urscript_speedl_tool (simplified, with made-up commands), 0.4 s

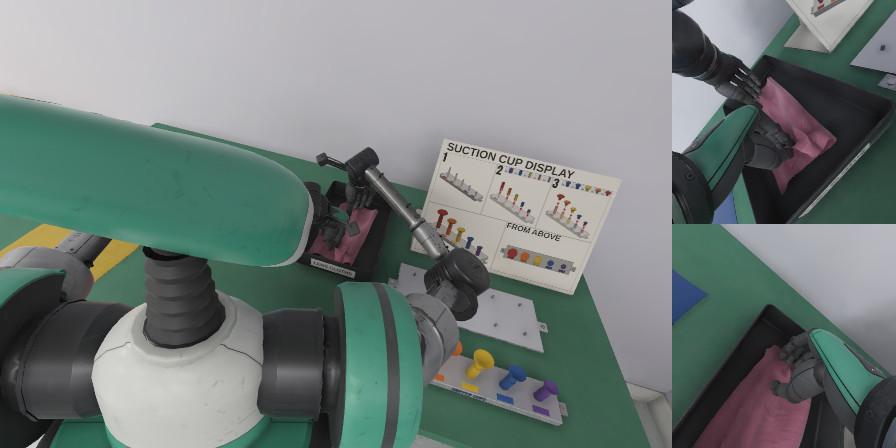R 114 596 741, -4 99 -10, 29 11 95, 34, tips 15 22 124, 21 71 126, 4 71 125, -12 72 121, -28 74 109. L 62 596 586, 0 100 1, -57 0 -82, 0, tips 14 -37 125, 22 -50 126, 4 -49 126, -12 -47 122, -28 -49 110. Base. Camera 619, 8 67 74, 99 -11 0

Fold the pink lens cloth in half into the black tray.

right: speedl(in_tool([0.000, 0.000, 0.000, 0.00, 0.00, 0.00]), a=5)
right: rq_move(163)
right: set_thumb([0.000, 0.000, 0.000])
right: set_index([-0.003, -0.001, 0.000])
right: set_middle([0.000, 0.000, 0.000])
right: set_ring([0.000, 0.000, 0.000])
right: set_little([0.000, 0.000, 0.000])
left: speedl(in_tool([0.021, -0.007, 0.000, 0.00, 0.00, 0.00]), a=5)
left: rq_move(255)
left: set_thumb([0.000, 0.000, 0.000])
left: set_index([0.000, 0.000, 0.000])
left: set_middle([0.000, 0.000, 0.000])
left: set_ring([0.000, 0.000, 0.000])
left: set_little([0.000, 0.000, 0.000])
set_base([0.000, 0.000, 0.000])
